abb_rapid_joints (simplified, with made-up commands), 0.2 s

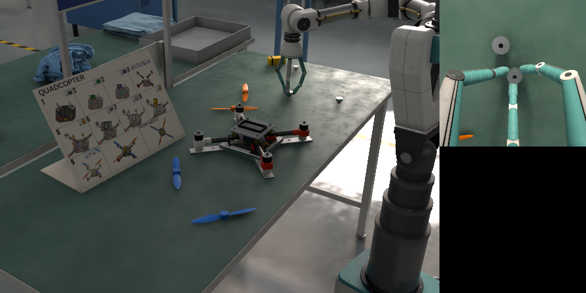R joints 90 44 -96 101 85 -82 -122, 615 -203 18, 0 0 -100, -100 -1 0, 18, tips 0 -12 199, 15 9 199, -14 9 199. Torso joints 299. Base. Camera -512 1300 817, 62 -62 -49, -71 -71 0
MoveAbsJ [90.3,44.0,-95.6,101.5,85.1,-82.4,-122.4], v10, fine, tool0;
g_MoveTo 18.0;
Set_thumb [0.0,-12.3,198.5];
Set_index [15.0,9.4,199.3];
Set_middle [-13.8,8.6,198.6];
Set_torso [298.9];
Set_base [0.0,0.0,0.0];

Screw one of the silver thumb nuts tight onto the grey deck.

g_MoveTo 2.9;
Set_thumb [0.0,1.8,193.5];
Set_index [-6.1,-3.8,190.3];
Set_middle [5.1,-3.2,190.3];
